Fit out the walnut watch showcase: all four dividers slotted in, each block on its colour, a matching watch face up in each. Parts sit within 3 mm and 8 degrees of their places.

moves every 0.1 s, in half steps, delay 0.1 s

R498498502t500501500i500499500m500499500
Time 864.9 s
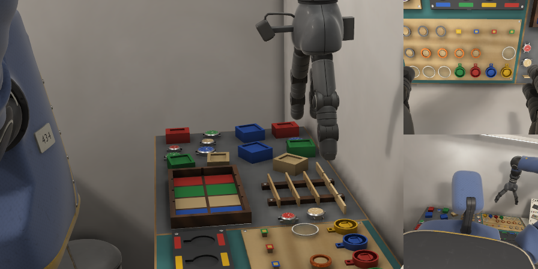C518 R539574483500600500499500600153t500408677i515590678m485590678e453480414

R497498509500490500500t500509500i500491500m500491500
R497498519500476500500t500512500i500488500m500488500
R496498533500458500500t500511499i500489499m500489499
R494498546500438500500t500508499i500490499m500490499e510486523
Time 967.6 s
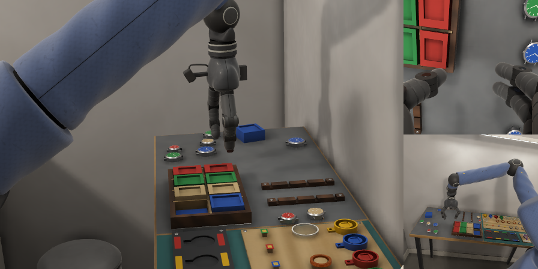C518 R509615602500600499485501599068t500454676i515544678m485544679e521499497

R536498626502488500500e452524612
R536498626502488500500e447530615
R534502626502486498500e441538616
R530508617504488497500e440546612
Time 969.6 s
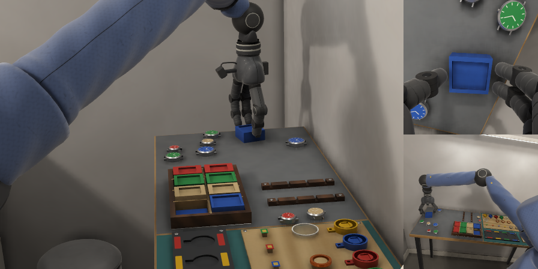C518 R525627653500600500469500595064t500456676i515543678m485542679e499518545

Rt500505500i500495500m500494500
Rt500501500i500495500m500499500
Rt500503499i500498499m500497499
R498494500t500508499i500496499m500494499
R498474500t500513498i500492499m500491498
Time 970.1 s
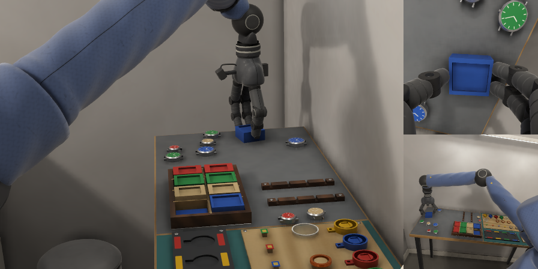C518 R524627653500600500469500595058t500459677i515538678m485539679e500518545

R497450494500498500500i500491499m500490498
R486432468500490500500t500513497i500490498m500489498e497450470
R479428437500480498500
R471446406500470498500
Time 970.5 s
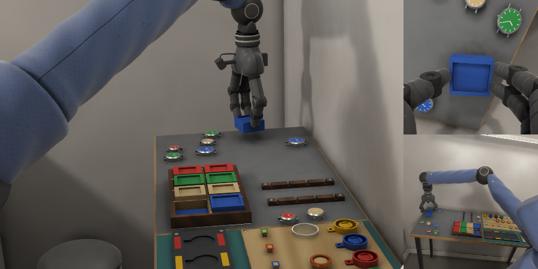C518 R523617648500600500464500593055t500461677i515538678m485538678e500507537

R464474386498462500500
R464492376496460501500e539448398
R462498377496460501500e532452401
R460498377496460501500e528460404
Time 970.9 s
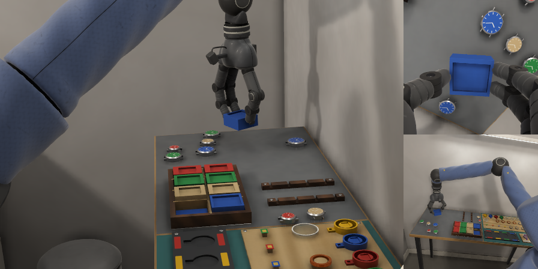C518 R517612627502600500443501582055t500461676i515538678m485538678e507496519

R458498377496458501500e524464404
R460498377496458501500e520468405
R460498377496460501500e516470408
R462498377496460501500e513474409
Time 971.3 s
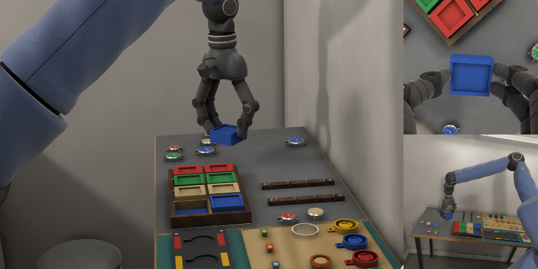C518 R509612600503600499420503560055t500461676i515538678m485538678e512487496

R462498377494460501500e511476409
R460498377494458501500e506480408
R460498377496458501500e504482406
R462500377496460501500e504486406
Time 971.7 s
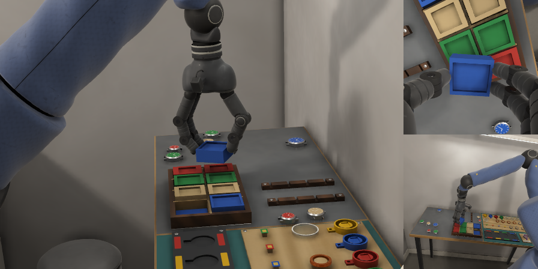C518 R500612573504600498406504533055t500461676i515538678m485538678e513480474

R463502379494460501500e502490408
R464510388494464501500e522516417
R469518406494470501500e539538430
R481524436496478501500e532534460
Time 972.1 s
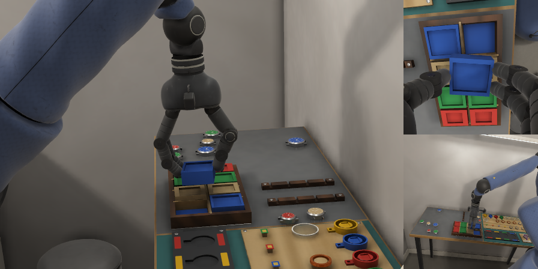C518 R493613547505600498400505504055t500461676i515538678m485538678e515479453

R488526466496488501500
R492516487
hold
hold
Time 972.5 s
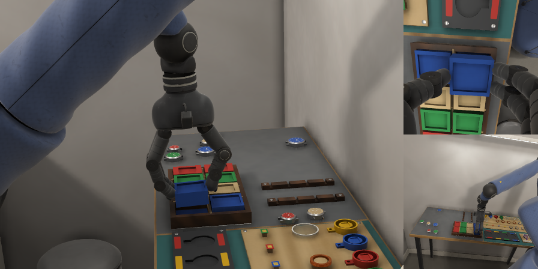C518 R490618538505600496400505493055t500461676i515538678m485538678e519484448

hold
R498500500
R498504500498500500500
R500508500
